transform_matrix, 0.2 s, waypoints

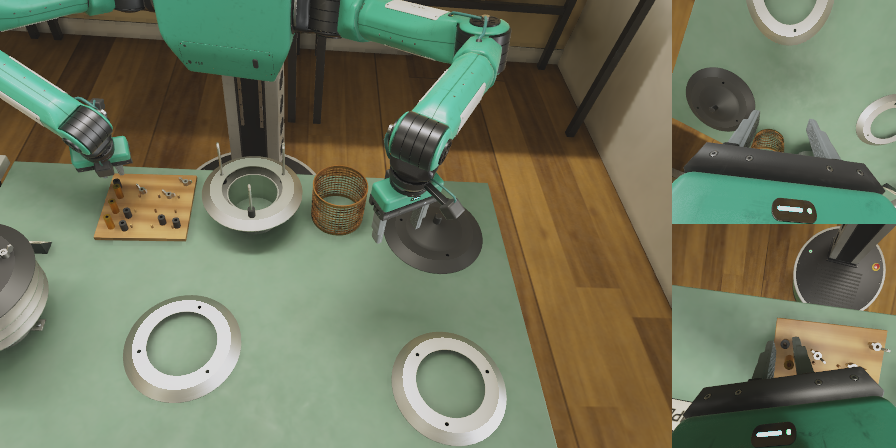R 459 -199 69, -35 -15 -92, -42 91 1, 25. L 653 437 242, 0 1 -100, 55 -84 -1, 70. Camera 1215 336 945, -62 -1 -79, -11 99 8
right matrix: -0.838 -0.420 -0.349 0.459 -0.391 0.908 -0.152 -0.199 0.380 0.009 -0.925 0.069; gripper: 0.025
left matrix: 0.836 0.548 -0.002 0.653 0.548 -0.836 0.009 0.437 0.004 -0.008 -1.000 0.242; gripper: 0.070

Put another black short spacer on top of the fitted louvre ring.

right matrix: -0.838 -0.419 -0.349 0.460 -0.391 0.908 -0.151 -0.199 0.380 0.009 -0.925 0.061
left matrix: 0.836 0.548 -0.002 0.653 0.548 -0.836 0.009 0.437 0.003 -0.008 -1.000 0.242
